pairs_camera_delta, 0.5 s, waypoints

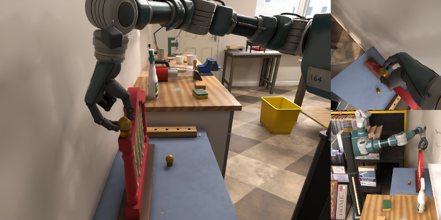R -98 22 447, 44 74 51, -86 50 3, 23, tips 15 29 124, 24 67 125, 6 66 126, -10 43 56, -22 41 51. Base. Camera 1295, -1 -91 -41

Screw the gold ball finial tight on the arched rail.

position x=+3 y=-1 z=+2 rotation rx=+0.3 ry=+62.7 rz=+28.2 grip=-15 thumb thumb_x=+4 thumb_y=+19 thumb_z=-6 index index_x=-2 index_y=-11 index_z=-3 middle middle_x=-1 middle_y=-11 middle_z=-5 ring ring_x=+0 ring_y=+0 ring_z=+0 little little_x=+0 little_y=+0 little_z=+1 | base forward=+0 left=+0 turn_left=+0.0
